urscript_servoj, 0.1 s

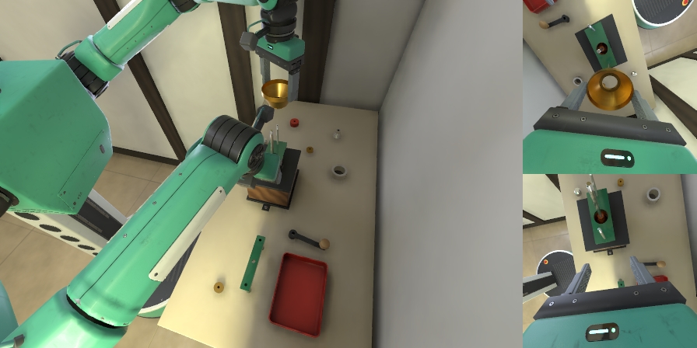R joints 101 32 -90 93 -74 72 -16, 634 -52 1031, 10 40 -91, 97 -23 0, 74. L joints 118 24 -102 71 114 -98 89, 673 144 1132, -1 -1 -100, -69 73 0, 83. Torso joints 555. Base. Camera 688 -379 1474, -9 60 -80, 100 7 -6
servoj([1.7683, 0.5643, -1.5692, 1.6182, -1.2887, 1.2551, -0.2856]) # right
rq_move(83) # right
servoj([2.0550, 0.4212, -1.7844, 1.2420, 1.9977, -1.7057, 1.5598]) # left
rq_move(62) # left
set_torso([0.555])
set_base([0.000, 0.000, 0.0000])

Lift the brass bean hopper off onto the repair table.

servoj([1.7657, 0.5126, -1.5095, 1.5847, -1.2632, 1.1745, -0.2619]) # right
servoj([1.9839, 0.4948, -1.7618, 1.2790, 1.9209, -1.6904, 1.0556]) # left
rq_move(85) # left
set_base([0.000, 0.000, -0.0001])
